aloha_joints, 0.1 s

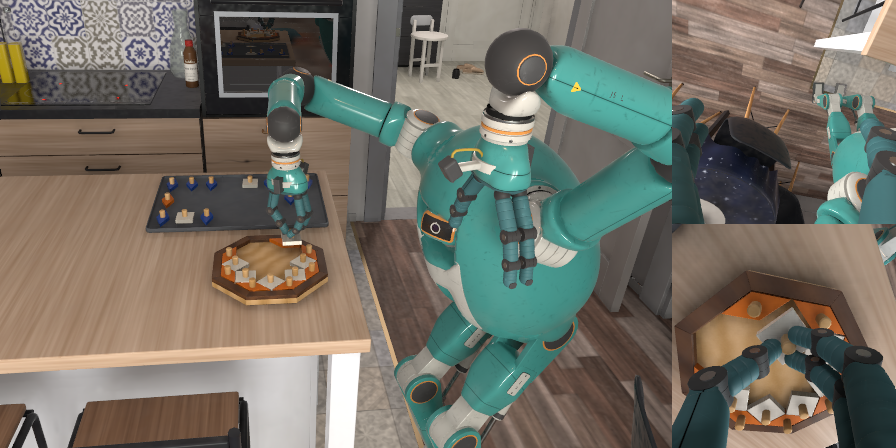R joints 123 63 -78 110 109 -88 -63, 449 -107 77, -3 5 -100, -73 68 5, 3, tips 0 -10 146, 12 12 147, -12 8 147. L joints 46 141 -2 88 139 -109 100, 336 425 321, 0 0 -100, 0 -100 0, 126, tips 0 75 145, 12 -74 147, -12 -74 147. Torso joints 396. Base. Camera 752 968 702, -31 -82 -48, -94 34 3
[0.809, 2.462, -0.040, 1.544, 2.435, -1.909, 1.749, 1.00, 0.000, 0.075, 0.145, 0.012, -0.074, 0.147, -0.012, -0.074, 0.147, 2.143, 1.107, -1.365, 1.926, 1.906, -1.528, -1.094, 0.02, 0.000, -0.010, 0.146, 0.012, 0.012, 0.147, -0.012, 0.008, 0.147, 0.396, 0.000, 0.000, 0.000]

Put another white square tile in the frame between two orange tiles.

[0.809, 2.461, -0.039, 1.543, 2.434, -1.909, 1.749, 1.00, 0.000, 0.075, 0.145, 0.012, -0.074, 0.147, -0.012, -0.074, 0.147, 2.136, 1.097, -1.373, 1.920, 1.896, -1.526, -1.077, 0.00, 0.000, -0.007, 0.145, 0.012, 0.009, 0.146, -0.012, 0.005, 0.146, 0.396, 0.000, 0.000, 0.000]
